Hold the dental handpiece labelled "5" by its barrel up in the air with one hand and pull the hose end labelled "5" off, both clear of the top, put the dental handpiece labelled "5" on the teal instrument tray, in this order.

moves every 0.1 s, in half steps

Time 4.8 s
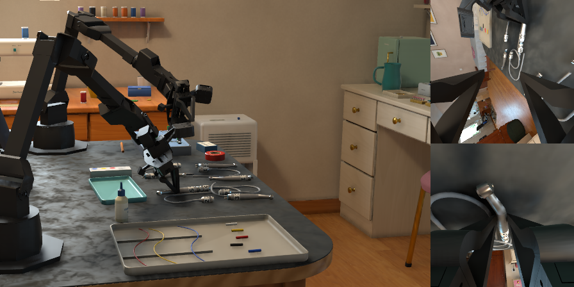C512 R481624682548586517468499595014 L485592713538552423491584553050

hold
hold
R506462501506502499500
R507426507514504500500 L504494499498500498497
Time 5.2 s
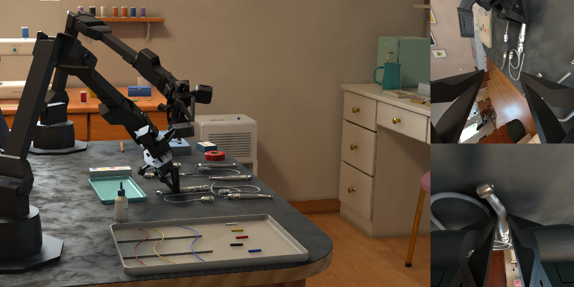C512 R481624682548586517468499595014 L485592713538552423490584553050

R504404513528512504500 L511496481497500495500
R501386522546518507500 L518500458497502493500
R499382532557522508500 L526508433495502493500
R497390534564522507500 L528514419495502493497
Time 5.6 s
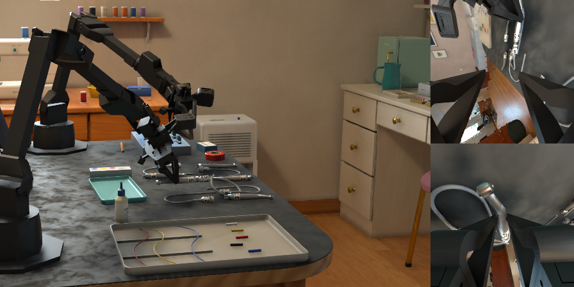C512 R480617684544586525476485596014 L486594709538551423492585553047

R500402530560520507500 L525516425
R500414526552518504500 L521512438
R503426519 L516502458
R504440513525506498500
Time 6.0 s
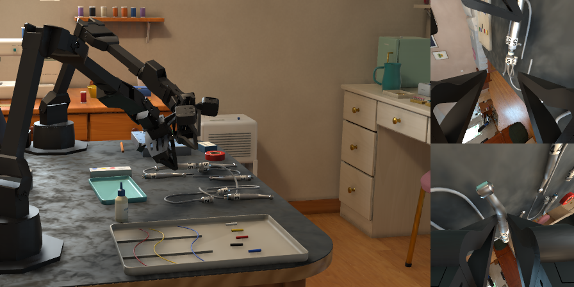C512 R479610687543581539486463592014 L489599700537551422493585552044

L508486485
hold
hold
hold
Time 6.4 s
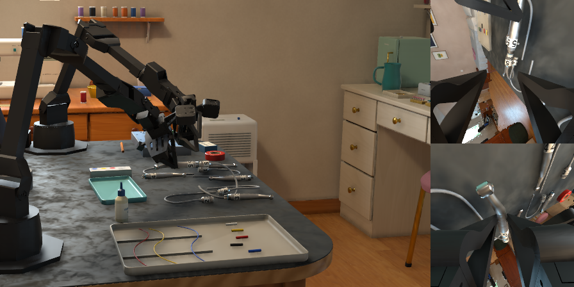C512 R479610688543580542488459590014 L489600699538551422493585552044

hold
hold
L509494481499502494497
L515510470499504490500
